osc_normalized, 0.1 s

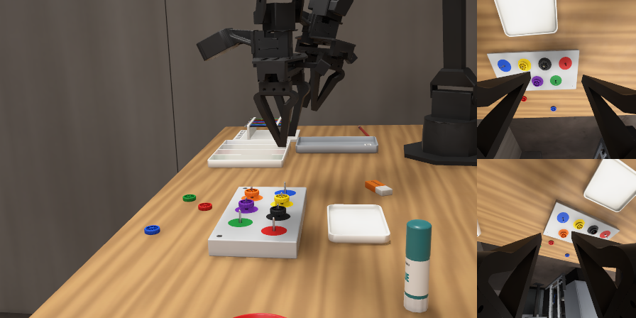R 327 -113 973, 25 15 -96, -53 85 0, 38. L 334 74 958, 0 0 -100, 1 100 0, 66. Camera 198 780 1105, 27 -93 -24, -96 -26 -4

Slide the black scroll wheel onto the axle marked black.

done
